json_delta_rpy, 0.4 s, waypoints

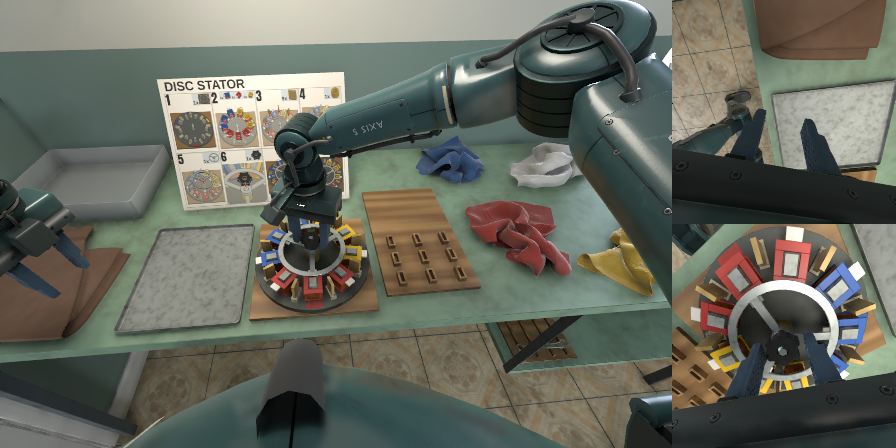R 482 1 85, 0 0 -100, 38 92 0, 45. L 393 364 148, 1 0 -100, 93 -37 1, 41. Base. Camera 109 -9 508, 69 -7 -72, -11 -99 0

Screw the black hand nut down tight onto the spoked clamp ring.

{"right": {"position": {"x": 0.6, "y": 0.2, "z": 0.0}, "rotation": {"roll": -0.2, "pitch": -0.3, "yaw": 54.0}}, "left": {"position": {"x": -0.1, "y": 0.0, "z": 0.1}}, "base": {"forward": -0.1, "left": -0.1, "turn_left": 0.0}}
